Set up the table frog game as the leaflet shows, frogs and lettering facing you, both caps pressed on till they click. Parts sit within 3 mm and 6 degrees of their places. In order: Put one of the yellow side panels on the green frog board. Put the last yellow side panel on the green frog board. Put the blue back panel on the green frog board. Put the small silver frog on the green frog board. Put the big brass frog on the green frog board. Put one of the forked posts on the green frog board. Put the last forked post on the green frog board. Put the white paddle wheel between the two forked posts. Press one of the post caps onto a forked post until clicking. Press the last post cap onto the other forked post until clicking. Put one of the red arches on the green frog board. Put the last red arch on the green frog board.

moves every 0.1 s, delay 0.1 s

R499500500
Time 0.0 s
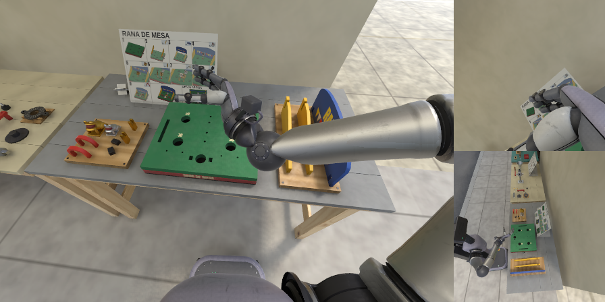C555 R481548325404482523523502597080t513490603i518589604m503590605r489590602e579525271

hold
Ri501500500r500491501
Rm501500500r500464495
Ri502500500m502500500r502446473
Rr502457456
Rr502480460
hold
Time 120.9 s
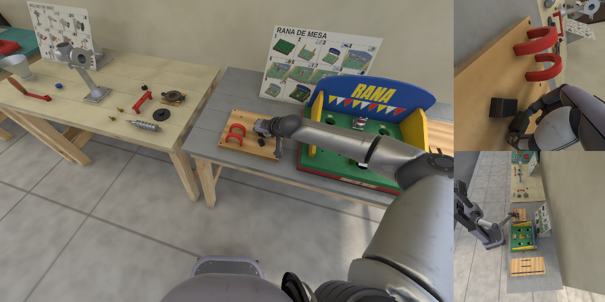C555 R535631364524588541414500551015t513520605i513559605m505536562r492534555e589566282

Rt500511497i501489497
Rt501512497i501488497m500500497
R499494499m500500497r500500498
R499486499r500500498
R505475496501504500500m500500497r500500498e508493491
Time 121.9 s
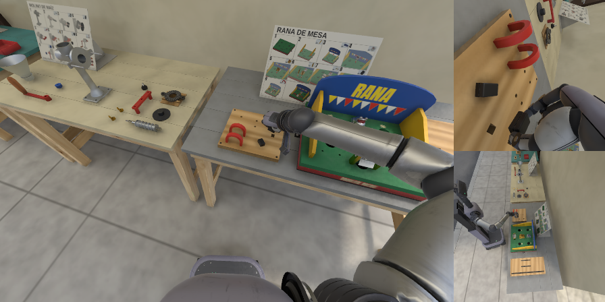C555 R545617359534586538425500566013t513521604i513557605m506537554r492534549e596562273

R540480479504524495500
R540483479504524495500
R541485479503524495500
R541487479503524494500m500500499r500501499
R541489479503524494500
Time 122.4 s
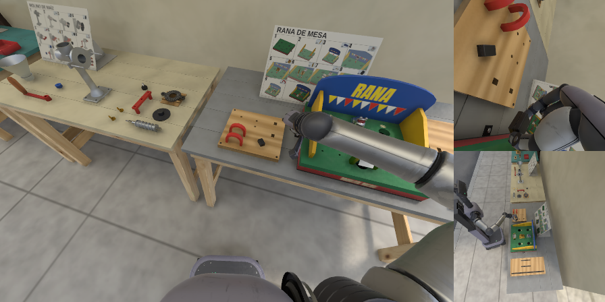C555 R562610351551581529451500587014t513521604i513557605m506538553r492535547e602561264

R541490479503524494500
R541491479502524494500
R540493479501524494500
R541494480501524493500
R541495480501523493500
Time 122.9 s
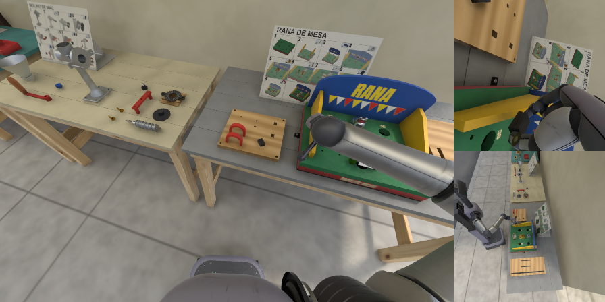C555 R579607342564576512481500598014t513521604i513557605m506537552r492536547e605562258

R541496480500523493500
R541498480500524493500
R541500480500524493500e504506492
R541502480499524494500
R537506482499521494500
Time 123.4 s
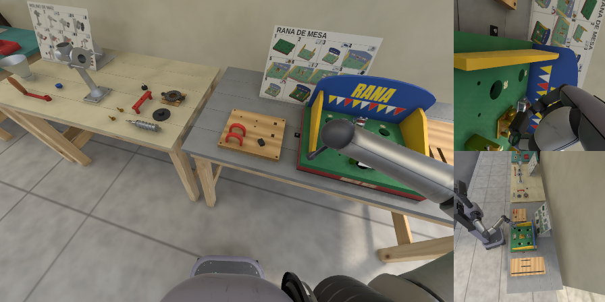C555 R596607334571570491513500599014t513521604i513557605m506537552r492536547e606563254

R530510486499517495500
R520511490499512496500
hold
hold
hold
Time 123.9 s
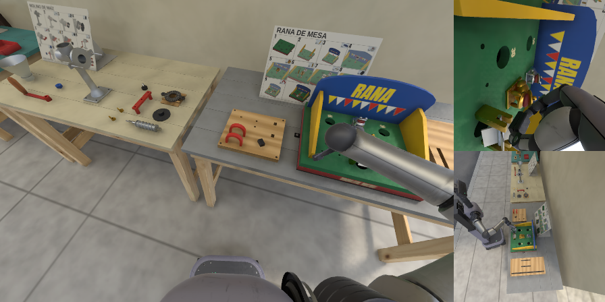C555 R604610330571567478529500596014t513521604i513557605m506537552r492536547e606565254

hold
R499502499500500502500
R499504499500501504500
R500505499
R500505500
hold
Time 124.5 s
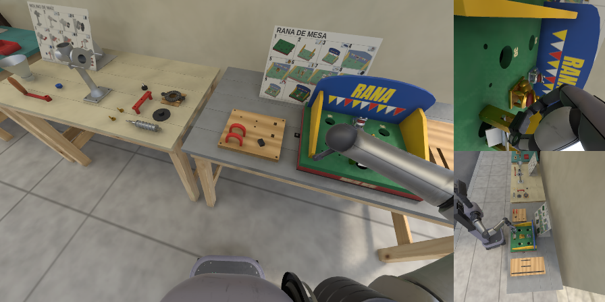C555 R604611329569569478530501595014t513521604i513557605m506537552r492536547e606565254

R500501499
R502500499501500501500
R504499498501500503500
R504499498502500506500
R504499498503500510500
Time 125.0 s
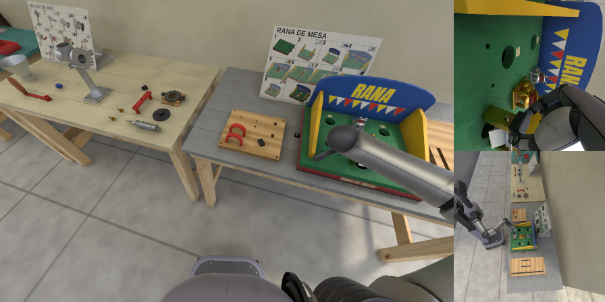C555 R605612329568570478530501595014t513521604i513557605m506537552r492536547e607565252

R503499498504500512500
R502499499505500513500
R502499499505500514500
R502499499505500514500
R502500499505500514500
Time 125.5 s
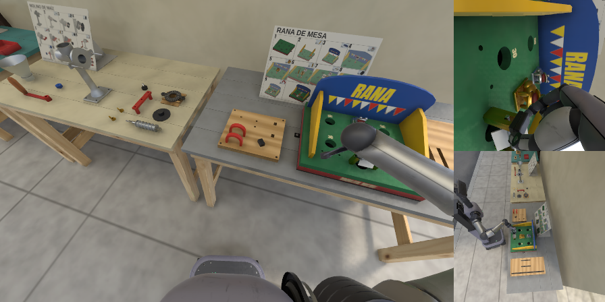C555 R606613329555582482530501595014t513520604i513557605m506537552r492536547e608566246

R501501499504500514500
R500501499503500510500
R499502500
R498502500
hold
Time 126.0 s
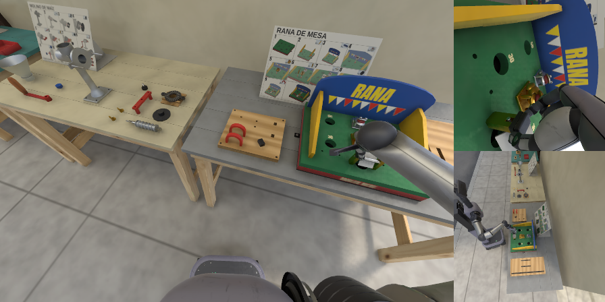C555 R606613329542590486530501595014t513521604i512557605m506537552r492536547e609567243

hold
Rt502515496i503486496m500500501
R499502500499501500500t503524492i504477492r500500501
R499504500499502500500t504530489i505472488
R499505500499503500500
R499507500499504500500i505472488
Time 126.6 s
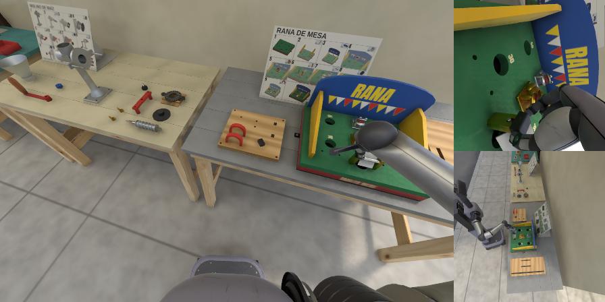C555 R606613329542590485531501595013t512521604i512557605m506537553r492536547e609567244

R499508500499504500500t505530488r500500499
R500509500499504500500m500500499
R500511500499504500500
R500512500
R500512500
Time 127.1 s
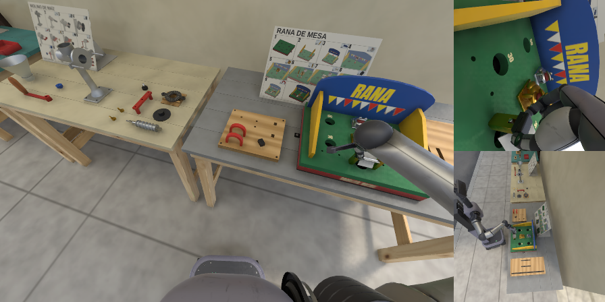C555 R606614330541590484536500593012t509522604i512557605m506537552r492536547e609566246

hold
R501511499
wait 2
R501507499t505523492i504478492
R501503499t502508498i501492498
R501499500t500499500i500501500
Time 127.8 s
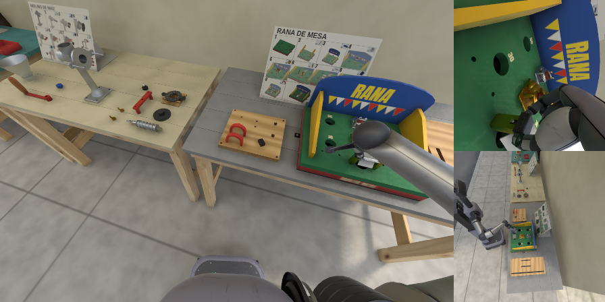C555 R606614330541590483537500593013t508522604i513557605m506537552r492536547e609566246

R500494500t500498500i500502500
R498485501t500497500i500503500
R493475502t500497500i500504500
R483471505500497500500t502491500i500508500m500499504r500499504
R472473508500494499500t503493500i500505500m500499505r500498505
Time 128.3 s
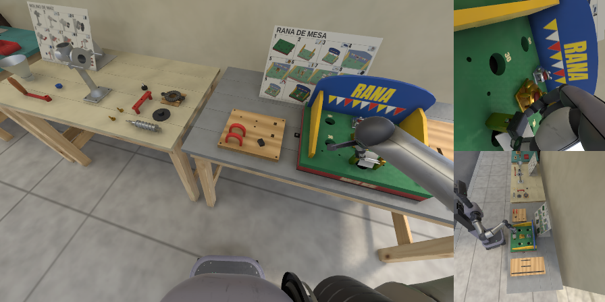C555 R605610329540590482537502593019t508518604i512562605m506537552r492536547e608565246

R457480513500490499500t503496500m500500505r500498506
R445488516500486499500t502499500i500501500m500500505r500499505
R436494518500484499500t502500500m500500505e490493532
R432499518500483499500t501500501r500500502e488493534
R431503518500482499500
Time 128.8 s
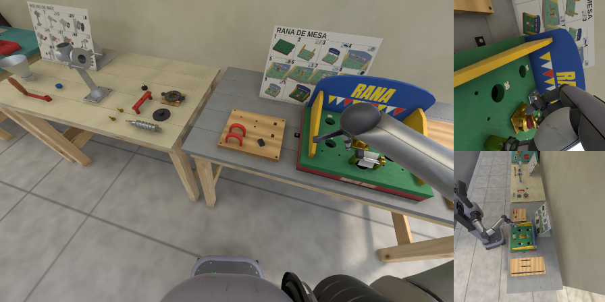C555 R587603335544589489522501598027t512512604i512566605m506536561r492534554e605561256

R431506519501481500500r500500501
R431509519501481500500
R432511519501481500500
R432514519500482500500e474498540
R433517519500482499500e473503539
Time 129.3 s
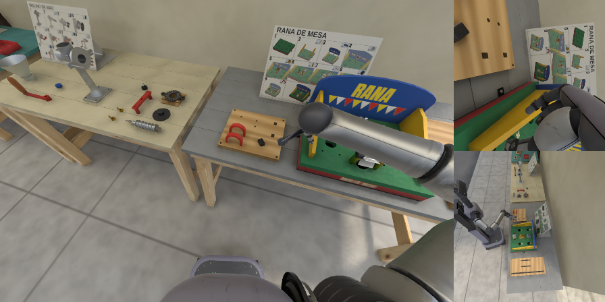C555 R560606343546589501497500600027t512512605i512566605m506536562r492534555e597558272

R435521519500482499500
R438525518501482500500m500500501
R446529517501483500500
R456532514501486500500
R471529510501490500500
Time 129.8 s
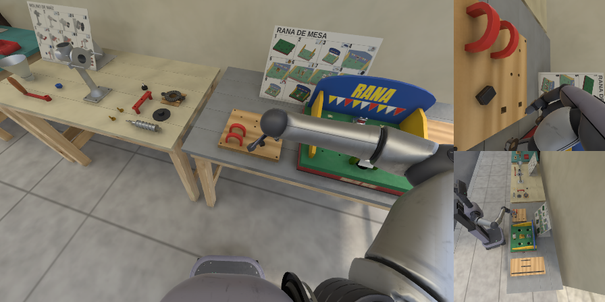C555 R536616351545588512473501596027t512512605i512566605m506536563r492534555e585561285

R483524506
R493516503
hold
hold
hold
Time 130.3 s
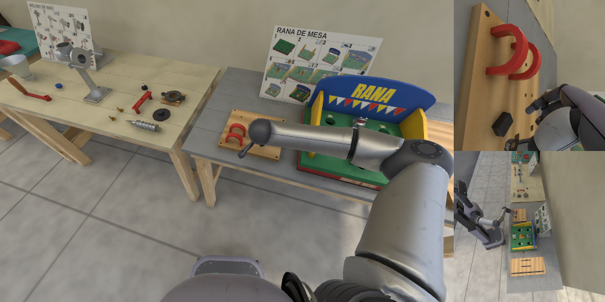C555 R531624353544588516467500594027t512512605i512566605m506536563r492534555e582563288

hold
R501507500500499500500
R502515500
R504520500
R504519500e502511499
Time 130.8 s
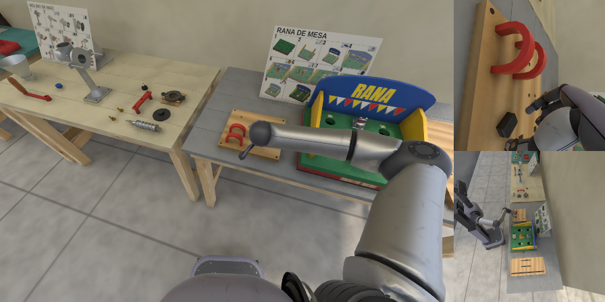C555 R531628353544588516466500594027t512512605i512566605m506536563r492534555e582565288

R502513500
R501507500
hold
hold
hold
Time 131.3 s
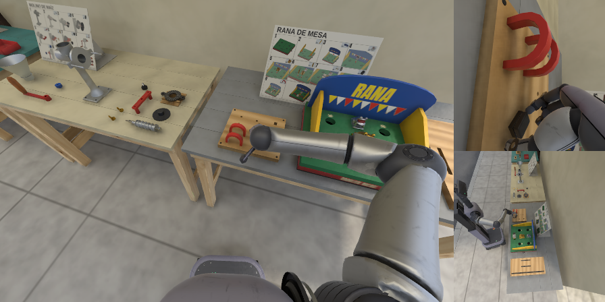C555 R532631353544588516466500594027t512512605i512566605m506536563r492534555e583567288

hold
Rt501505500i501495501
hold
Rt500505500i500495500
Rt500505500i500494500
Rt500505500i500494500
Rt500505500i500494500
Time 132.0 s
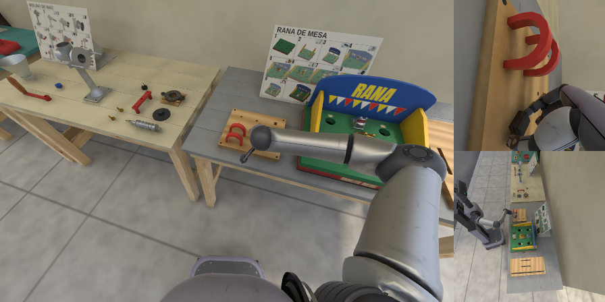C555 R532631353544588516466500594017t513518605i513560606m506536563r492534555e583567288

Rt500502499i500498499
Rt500506498i500494498m500500499r500500499
Rt501511497i502489497m500500497r500500498
Rt501513497i502487497r500500497
Rm500500497
Rm500500497r500500498
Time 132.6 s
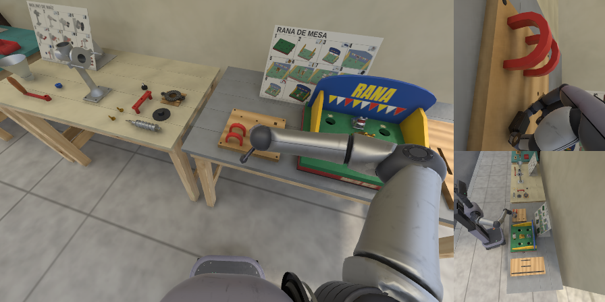C555 R532631353544588516466500594014t513520604i513557605m506537560r492534553e583567288

R499494500r500500498
R499486499m500500497r500500498
R506475497500501500500
R517465494500503502500m500500497r500500498
R531460489499506503500
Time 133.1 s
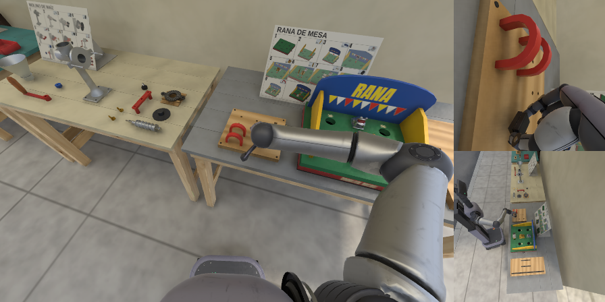C555 R534625353544589516467500594014t513520604i513557605m506537556r492534550e585564286

R544461485498509505500e534488465
R553465482498511506500m500501498r500501498e536494459
R559470480498512506500
R562475479499513506500
R564479478499513506500
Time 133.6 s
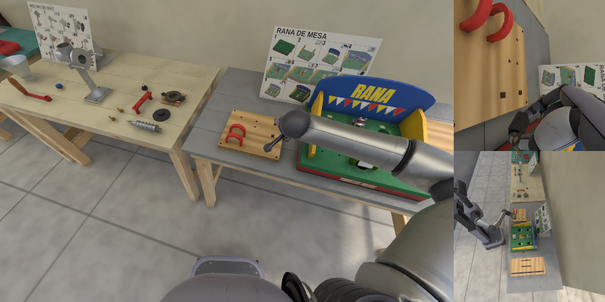C555 R554612346538592508480500598014t513520604i513557605m506538553r492535548e598561270

R564482478499514507500r500501499
R565484477499514507500
R566487477499514507500
R566488477499513507500
R567491478500513507500
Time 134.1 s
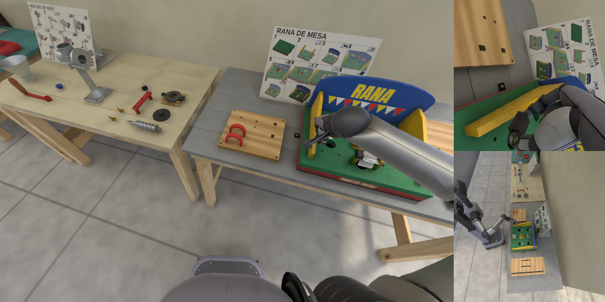C555 R581606338530595501499500600014t513520604i513557605m506538553r492536547e607564250

R567492478500513507500
R567495478501514507500
R567497477501514507500
R566500477501514507500
R565504477501514506500
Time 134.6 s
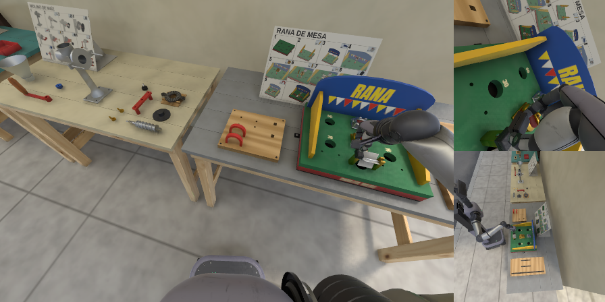C555 R607605329520598497517500598014t512520604i513557605m506538553r492536547e610568234

R558509480501512506500
R545514484501509504500
R529514490501506503500
hold
R506504498
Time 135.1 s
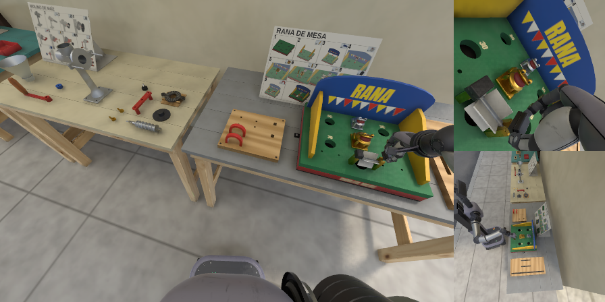C555 R624609324513599496529500596014t512520604i513557605m506538553r492536547e609571228

hold
hold
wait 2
R498502499500501499500t502513497
R498504499500502499500
R498506499500503499500
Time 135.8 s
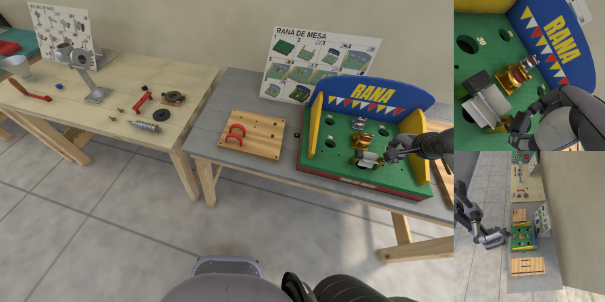C555 R625610323513599496530500595014t513520604i513557605m506538553r492536547e609571228

R498505500
R498504500
R498502501
R496501501500500499500
R494500502499500497500
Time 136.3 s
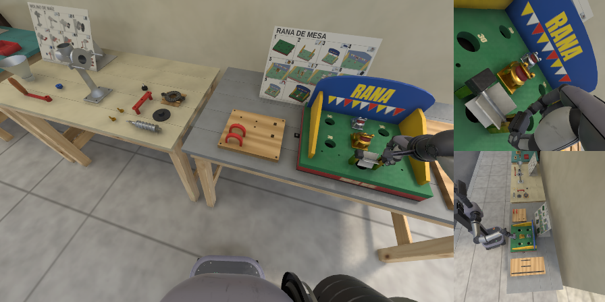C555 R624612323514599496532500595014t513520604i513557605m506538553r492536547e609571228

R493500502498500493500
R493500502497500490500
R495500501496500487500
R495501501496500487500
R496501501496500486500
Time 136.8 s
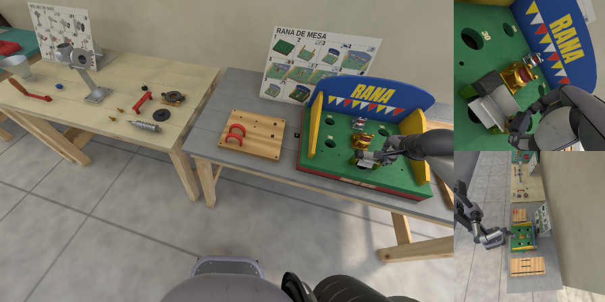C555 R623612324525597492532499595014t513520604i513557605m506538553r492536547e609570230

R496502501496500486500
R496503501495500486500
R497503501495500486500
R498503500
R500502500498500494500
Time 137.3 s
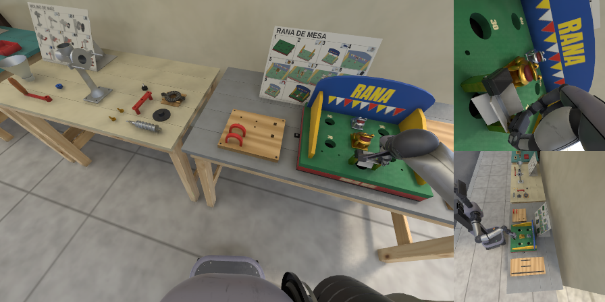C555 R622613324542590487532499595014t513520604i513557605m506538553r492536547e610569234

hold
hold
hold
hold
R500501499502497503500t503520494i503481493m500500501r500500501
R501502499504495506500t504529489i505472488
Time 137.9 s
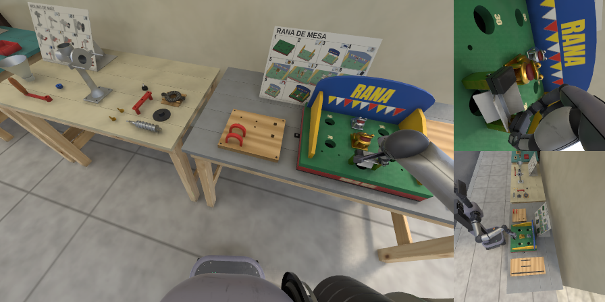C555 R623613324546588486532499595014t513520604i513557605m506538553r492536547e610569234

R501503499504496506500t504530488i505471487
R500505500503499504500t504530488m500500499r500501500
R500506500501502502500
R500508500500503501500
R501509500500503501500
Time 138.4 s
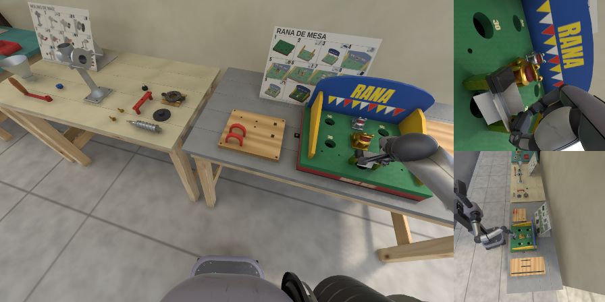C555 R623614324541591491529496595013t512521604i512556605m506538553r492536547e610570232

R501511500499503501500
R501512500
R501513500
hold
hold
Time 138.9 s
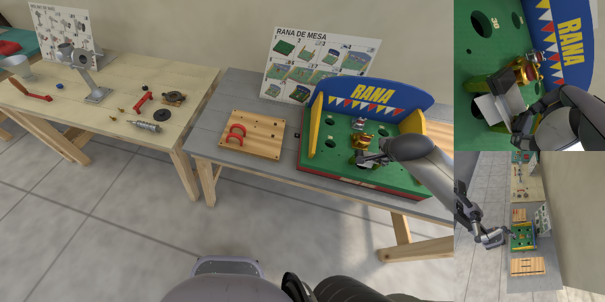C555 R623615325541591490532496595013t510522604i512556605m506538552r492537547e610570233

hold
R501507500t503516496i503484495
R501503500t501500500i500499500
R501499500t500498500i500501500
R501494500t501497500i500502500
R498482500t500497500i500503500
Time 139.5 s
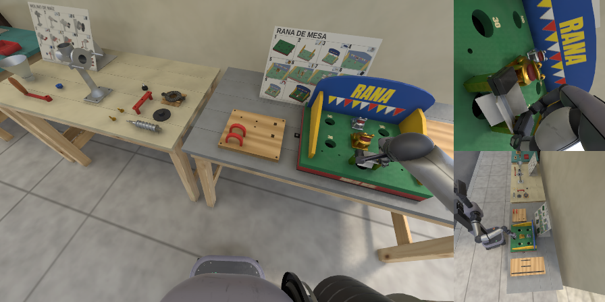C555 R623615324540591489532497595017t510518604i512558605m506538552r492537547e610570232

R492471501501500500500t501493500i500508500m500499502r500499502
R479467504503500501500t502494500m500499506r500498505
R466469508505499502500i500504500m500498506r500498506
R451475512508498505500t502499500m500499506r500499505
R439481514511497507500m500500504r500499503
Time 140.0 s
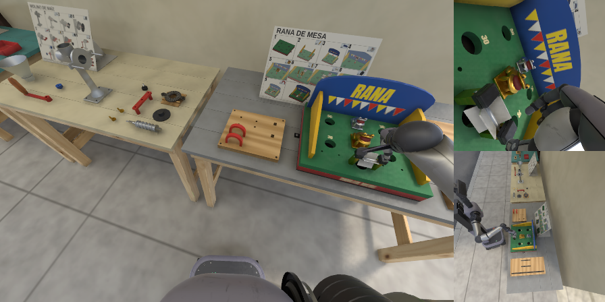C555 R614604326538592494532493595025t512512604i512566605m506536559r492534553e610569234

R432487516513497509500m500501503
R429491516513497511500r500500501
R428495517513497514500
R428497517512497516500e498493525
R428499518511497517500e497494527
